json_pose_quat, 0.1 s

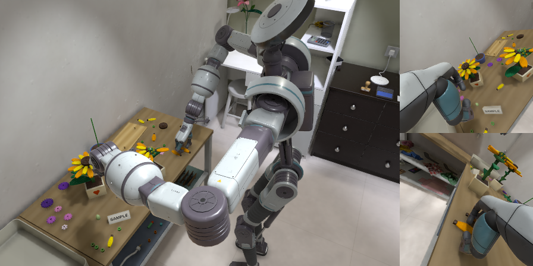R 485 -117 0, 1 3 -100, 36 93 3, 11, tips 24 36 133, 26 80 135, 9 54 88. L 601 439 303, 0 0 -100, -87 49 0, 14, tips 24 -34 133, 26 -82 135, 9 -54 93. Base. Camera -27 1146 1271, 24 -73 -64, -95 -31 0
{"right": {"position": [0.485, -0.117, 0.000], "rotation": [0.000, -0.182, -0.983, -0.015], "gripper": 0.011, "thumb": [0.024, 0.036, 0.133], "index": [0.026, 0.080, 0.135], "middle": [0.009, 0.054, 0.088]}, "left": {"position": [0.601, 0.439, 0.303], "rotation": [0.000, -0.504, 0.863, 0.001], "gripper": 0.014, "thumb": [0.024, -0.034, 0.133], "index": [0.026, -0.082, 0.135], "middle": [0.009, -0.054, 0.093]}, "base": [0.000, 0.000, 0.000]}

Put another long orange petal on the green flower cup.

{"right": {"position": [0.484, -0.119, -0.003], "rotation": [0.001, -0.182, -0.983, -0.010], "gripper": 0.010, "thumb": [0.024, 0.036, 0.132], "index": [0.026, 0.078, 0.135]}, "left": {"position": [0.602, 0.439, 0.303]}}
